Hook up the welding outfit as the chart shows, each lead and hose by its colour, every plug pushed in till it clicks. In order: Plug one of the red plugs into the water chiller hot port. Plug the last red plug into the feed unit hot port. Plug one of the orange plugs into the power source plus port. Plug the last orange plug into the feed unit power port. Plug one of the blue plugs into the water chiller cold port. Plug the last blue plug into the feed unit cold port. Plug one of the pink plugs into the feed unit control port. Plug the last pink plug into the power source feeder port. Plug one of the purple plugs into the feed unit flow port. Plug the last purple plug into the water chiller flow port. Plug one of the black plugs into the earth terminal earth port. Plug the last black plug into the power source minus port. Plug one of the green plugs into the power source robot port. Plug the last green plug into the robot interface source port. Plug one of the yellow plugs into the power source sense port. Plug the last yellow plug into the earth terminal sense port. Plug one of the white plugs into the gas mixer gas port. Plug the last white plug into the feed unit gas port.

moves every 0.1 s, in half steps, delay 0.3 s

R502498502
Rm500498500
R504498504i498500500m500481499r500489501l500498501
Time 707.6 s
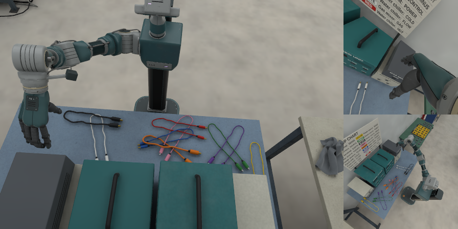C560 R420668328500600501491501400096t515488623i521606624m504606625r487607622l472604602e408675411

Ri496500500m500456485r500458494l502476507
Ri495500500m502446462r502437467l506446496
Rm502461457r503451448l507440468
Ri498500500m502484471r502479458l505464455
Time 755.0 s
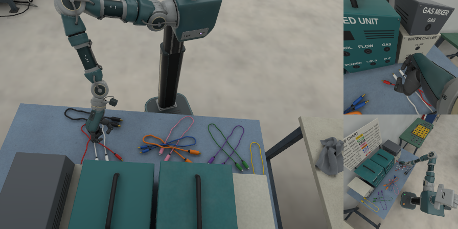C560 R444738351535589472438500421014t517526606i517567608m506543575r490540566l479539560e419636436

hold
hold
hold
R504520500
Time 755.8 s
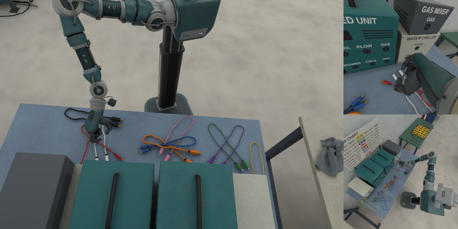C560 R444739350535589472438500421014t517526606i517567608m506543575r490540566l479539560e419637436

R514576490
R512568494498502500500
R508552496
R506528498
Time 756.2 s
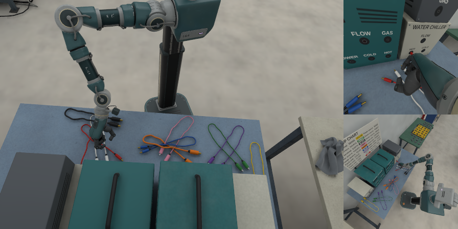C560 R447754348536589473438501421014t517526606i517567608m506543575r490540566l479539560e416654434

hold
hold
hold
hold
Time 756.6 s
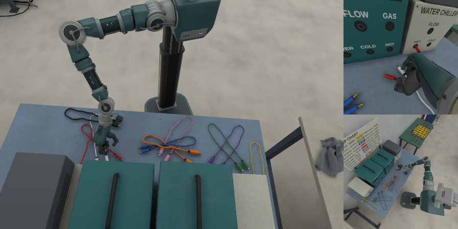C560 R448766347536589472438500422014t517526606i517567608m506543575r490540566l479539560e415668433

R500498502
hold
R500496502
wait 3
R506512500
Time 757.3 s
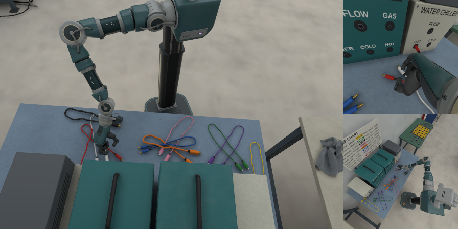C560 R448765347535589472438500422014t517526606i517567608m506543575r490540566l479539560e415668433

R510524496
R512534494
R514538492
R514540492
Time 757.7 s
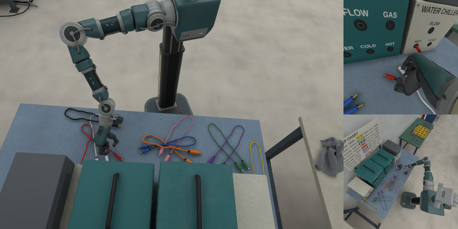C560 R449768346536589472438500422014t517526606i517567608m506543575r490540566l479539560e416671433

R514538492
R512532494
R512526496
R510516496
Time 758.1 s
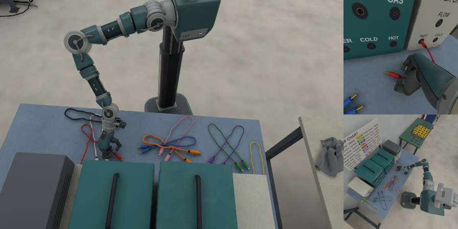C560 R452776344536589472438500422014t517526606i517567608m506543575r490540566l479539560e418682433

R506512498
hold
R502502502
hold
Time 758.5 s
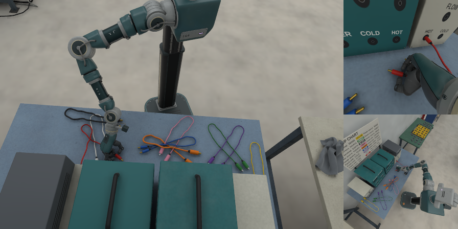C560 R453780343535589472438500422014t517526606i517567608m506543575r490540566l479539560e419687433

Rt501505500i501495500
hold
Ri500495500
Rt500502500i500495500
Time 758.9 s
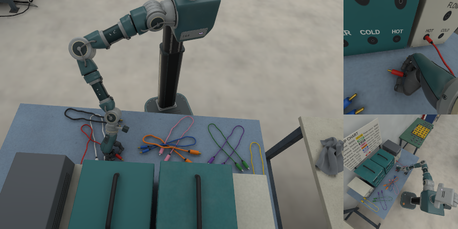C560 R453781343535589472437500422013t517527606i518566608m506543575r490540566l479539560e419688433

Ri501495500
Rt500502500i501495500
Rt500498500i501495500
Rt501506497i501493496m500500498r500500499l500500499
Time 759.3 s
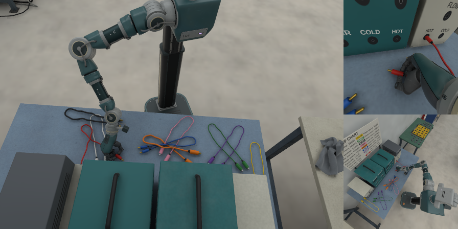C560 R453781343535589472437500422005t518531606i518559608m506543575r490540566l479539560e419688433

Rt501515493i502487492m500500497r500500497l500500497
Rt502521489i503483488m500500497l501500497
Rt502520489m500500497r500500497l501501497
Rt502519490i501483489m500500497r500500497l501501497
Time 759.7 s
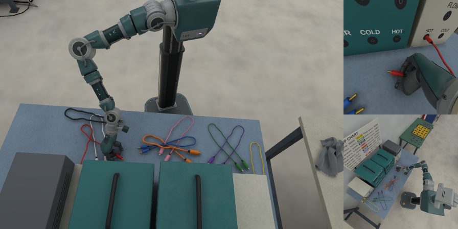C560 R453781343535589472437500422003t518532606i520556608m506543573r490540565l479539559e419688433

Rt501514493i501487492m500500497r500500497
Rt501510496i501490495m500500497r500500497l500500498
Rt501510495m500500497r500500497l500500498
Rm500500497l500500498
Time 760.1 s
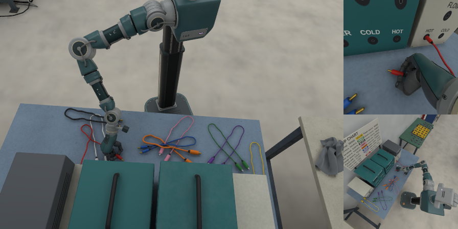C560 R453781343535589472438500422002t518533607i520557608m506543569r490540561l479540555e419688433

Rt501512494i502488493m500500497r500501498l500501498
Rt502515492i503486491
R500492502t502516491i503485490m500501498l500501499
R502480502t502517490i503484489r499501499l500501499
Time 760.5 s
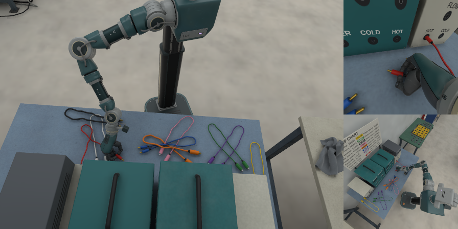C560 R453781343535589472438500422002t517533607i519557609m507543565r490540558l479540552e419688433

R502458502t502518490i503483489m500501499
R502438504t502515492i503485491m500501499r500501499
R502422510500502500500t501510495i502490494r500501499
R502412522500506500500
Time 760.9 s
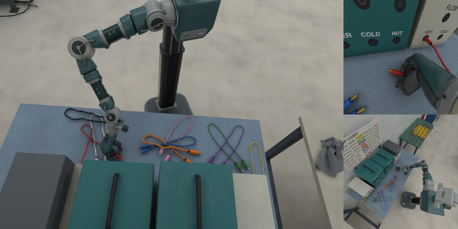C560 R453779343535589472437500422002t518533607i518557608m507544563r490541557l478542551e419686433

R502408540500514500500r500502499
R503412558500520500500t501512494i502488493
R503420558500526500500t502514492i503486491
R503428544500530500500t502516491i503484490
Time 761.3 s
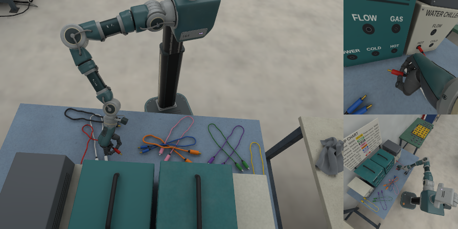C560 R453762346534589470435500424003t518533607i519557609m506545562r490542556l478542551e416672433

R500438520500534498500t502518490i504483489
R498444498500538498500t502520488i504481487
R498450482500538500500
R498454476500538500500t502519489i504482488
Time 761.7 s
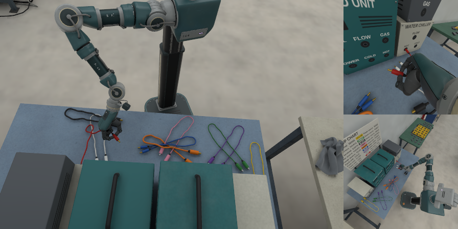C560 R453744355527589463419500441003t518534607i518557609m506545562r490544555l478542551e416650434

R498472476500538500500i504481487
R496494476500540500500t502518490i503483488
R496522476498540500500t502517490i504483489
R496544476498538500500t503519489i504482487
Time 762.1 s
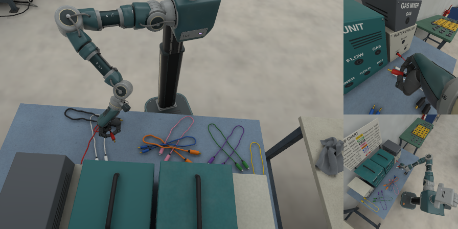C560 R452735350516589456406500466002t517534607i519557609m506545562r490544555l478542551e416658433

R496562478498534500500t503520488i504481486
R496574480498532500500
R498582482498526500500
R498586482498520502500
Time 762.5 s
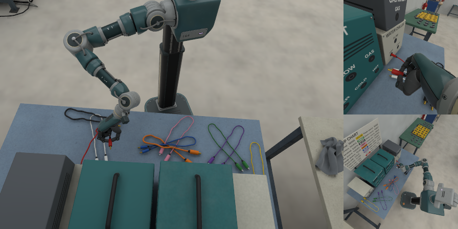C560 R450743345504588453400501493002t518534607i518557609m506545562r490544555l478542551e420685429

R496578476498512502500e538556482
R498562470498506500500
R498540464500504500500
R498528460
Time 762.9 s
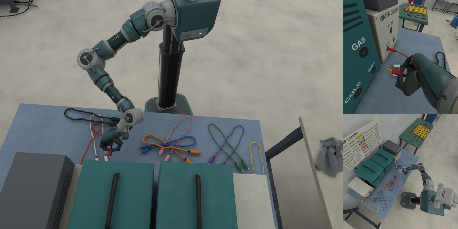C560 R449761340496588453400500508002t518534607i518557609m506545562r490544555l478542551e429702426

R498516460
R498512468
R500506482t502519489i504481487
Rt501515492i503485490
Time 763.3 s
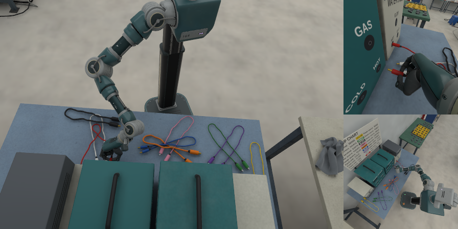C560 R448768331495588453401500510002t518534607i518557609m506545562r490544555l478542551e436708421

R502498502t501510495i502489494m500500499l500501499
Rt501509495i502490494
Rm500500501
Rm500500501l500499500
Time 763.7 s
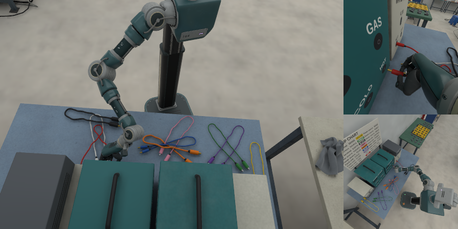C560 R448770329496588453400500510003t517534607i519557609m506545562r490544555l478542551e438709420

hold
hold
R500500498498502500500
R500500496498506500500
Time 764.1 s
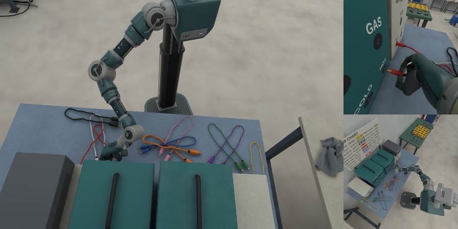C560 R448770329496588453400500510003t517533607i520557609m506545563r490544555l478542550e438709420

R500500494498506500500
R500500494
R500500496500502500500
hold
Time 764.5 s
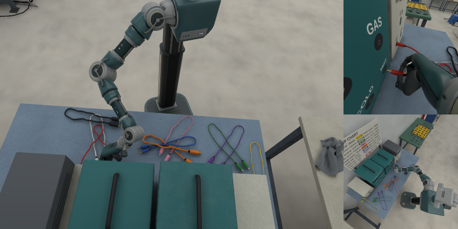C560 R448770327494588452401500513003t517533607i520557609m506545563r490544555l478542550e439710419

hold
hold
R502498502
R500498498
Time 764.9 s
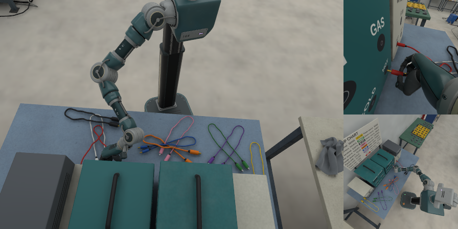C560 R448770327494588452401500514003t517533607i520557609m506545563r490544555l478542550e440711418

R500498496
R500498494
R502498496
R502498498
hold
Rt503512494i501488492l501500501
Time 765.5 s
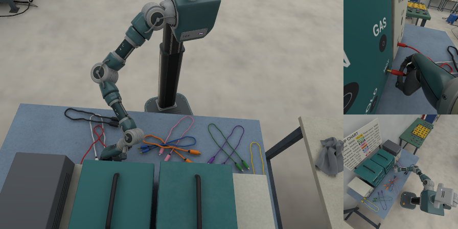C560 R448770325494588452401500514003t517533607i520557609m506545563r490544555l478542550e441711418

Rt503514493i501486491
Rt503516492i502484490
Rt504517490i504483489
Rt504520488i504481486
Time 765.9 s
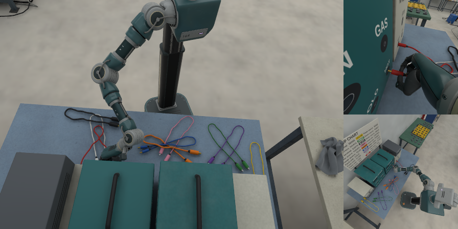C560 R448770325494588452401500513003t517533607i518557609m506545563r490544555l478542551e441711417

R500496500
R498494500
R498492498
R500492494
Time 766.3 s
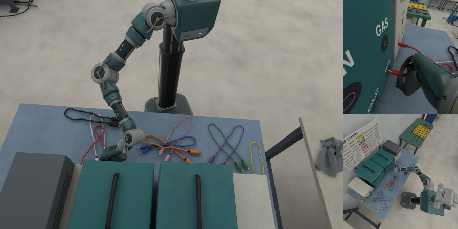C560 R448770325494588452401500513003t517533607i518557608m506545563r490544555l478542551e441711417

R500494492
R500496490
R502496490
R502496488
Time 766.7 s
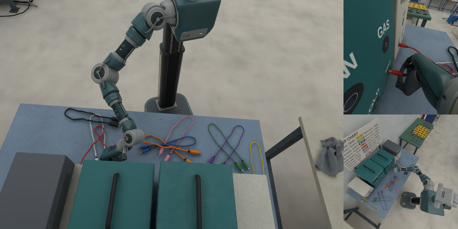C560 R448770324494588453401500513003t517534607i518557608m506545563r490544555l478542551e441711417

R500496486
R500496484
R500496482
R502496482
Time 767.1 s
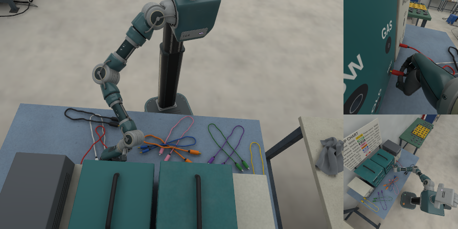C560 R448770323494588453401500514002t516534607i518557608m506545563r490544555l478542551e442711416

Rt505520489
hold
R500496486498500500500
hold
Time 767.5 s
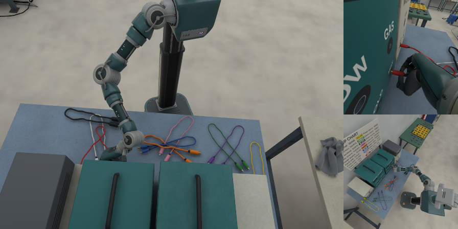C560 R448770323494588453401500514002t515534606i518557608m506545563r490544555l478542551e443711416

R502498488
R504500486
hold
R506502486
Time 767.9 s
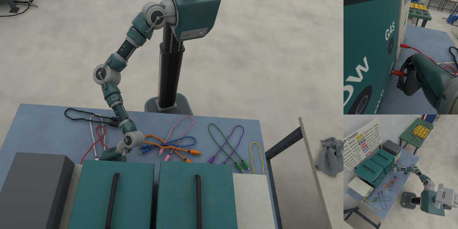C560 R448769322494588452401500514002t513534606i518557609m506545563r490544555l478542551e443711415

R504504486
hold
R504502486
R504498484
R504496484
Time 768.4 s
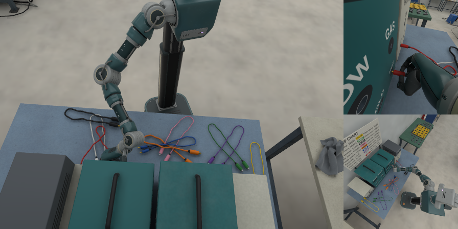C560 R448770322493587452401500514002t513534606i518557608m506545563r490544555l478542551e444712415

R504494484
R504492484
R504490484
hold
hold
